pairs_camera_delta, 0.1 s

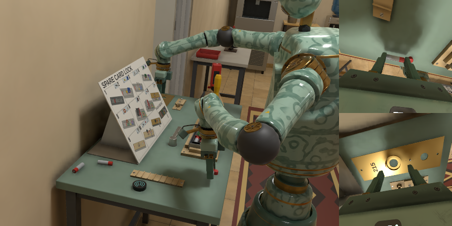R -41 -95 1710, -8 92 39, 24 -36 90, 66. L 131 181 1114, 6 94 35, 21 -35 91, 49. Base. Camera 613, 8 -92 -37

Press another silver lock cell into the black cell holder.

R: position x=-1 y=+1 z=+0 | L: position x=+0 y=-34 z=+27 rotation rx=+0.3 ry=+0.1 rz=+1.2 grip=-10 | base forward=+0 left=+0 turn_left=+0.0
